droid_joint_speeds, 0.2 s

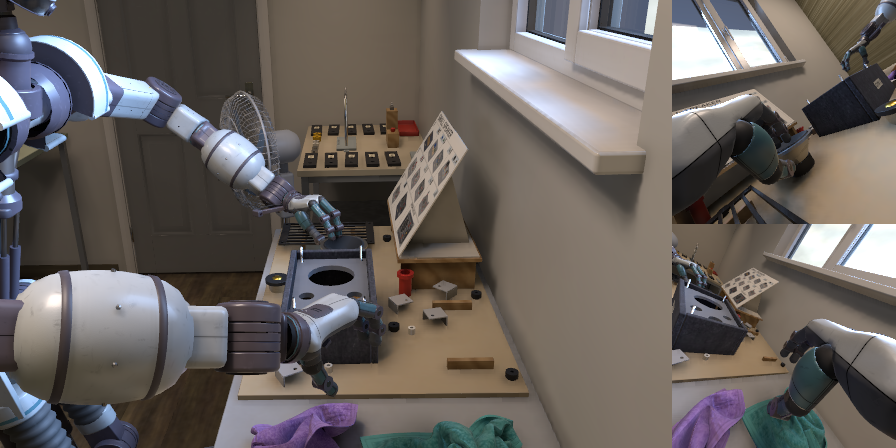R joints 76 78 -84 104 143 -22 -70, 652 -350 1037, 31 34 -89, 59 66 46, 81, tips 21 7 153, 34 109 155, 9 108 155. L joints 41 77 -68 93 28 39 36, 602 398 926, 52 -54 -67, -46 48 -74, 32, tips 21 -32 153, 34 -84 154, 9 -84 154. Torso joints 552. Base. Camera 657 -1186 1588, -2 93 -37, 100 1 -3

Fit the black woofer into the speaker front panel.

[0.00, 0.00, 0.00, 0.00, 0.00, 0.00, 0.00, 0.32, 0.000, 0.000, 0.000, 0.000, 0.000, 0.000, 0.000, 0.000, 0.000, -0.01, 0.00, 0.01, 0.00, 0.01, 0.01, -0.01, 0.75, -0.001, -0.012, -0.001, 0.000, 0.006, -0.001, -0.002, 0.005, 0.000, 0.000, 0.000, 0.000, 0.00]
